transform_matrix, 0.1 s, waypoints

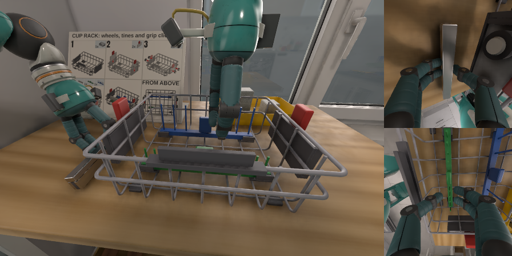R 364 -122 125, -5 3 -100, 92 -38 -5, 20, tips 0 -19 145, 12 18 146, -12 19 147. L 501 97 27, -28 -33 -90, -34 -84 42, 15, tips 0 14 144, 12 -18 146, -12 -17 146. Base. Head -16 31. Camera 194 -25 230, 82 -24 -51, -28 -96 0
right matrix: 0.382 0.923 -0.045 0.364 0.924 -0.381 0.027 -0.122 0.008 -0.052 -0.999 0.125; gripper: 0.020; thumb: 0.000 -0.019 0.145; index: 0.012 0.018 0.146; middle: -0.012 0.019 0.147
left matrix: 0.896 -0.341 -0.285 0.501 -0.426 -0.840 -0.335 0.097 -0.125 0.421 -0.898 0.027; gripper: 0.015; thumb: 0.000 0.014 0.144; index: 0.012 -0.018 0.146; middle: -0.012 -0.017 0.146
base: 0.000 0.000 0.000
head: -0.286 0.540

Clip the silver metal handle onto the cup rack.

right matrix: 0.374 0.926 -0.049 0.331 0.927 -0.373 0.025 -0.207 0.005 -0.055 -0.998 0.193; index: 0.012 0.017 0.146; middle: -0.012 0.018 0.147
left matrix: 0.897 -0.342 -0.281 0.501 -0.427 -0.836 -0.346 0.096 -0.117 0.430 -0.895 0.032; gripper: 0.000; thumb: 0.000 -0.015 0.126; index: 0.012 0.011 0.132; middle: -0.012 0.012 0.132
head: -0.281 0.540
